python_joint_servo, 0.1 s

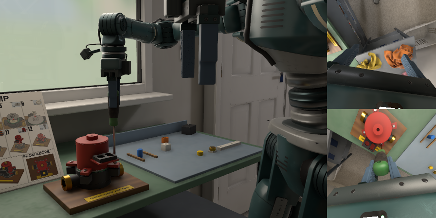R joints 77 38 -80 98 80 -93 -110, 473 -159 258, 0 0 -100, -19 -98 0, 31. L joints 102 72 -90 127 100 -97 56, 345 282 365, 0 0 -100, 0 100 0, 110. Torso joints 494. Base. Camera 451 739 393, -12 -98 -17, -99 13 0
right.servo_j([1.343, 0.665, -1.401, 1.711, 1.394, -1.621, -1.927])
right.gripper.move(0.031)
left.servo_j([1.786, 1.256, -1.571, 2.222, 1.748, -1.692, 0.976])
left.gripper.move(0.110)
torso.move(0.494)
base.move(0.000, 0.000, 0.000)

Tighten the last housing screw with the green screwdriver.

right.servo_j([1.342, 0.675, -1.418, 1.714, 1.393, -1.601, -2.394])
right.gripper.move(0.022)
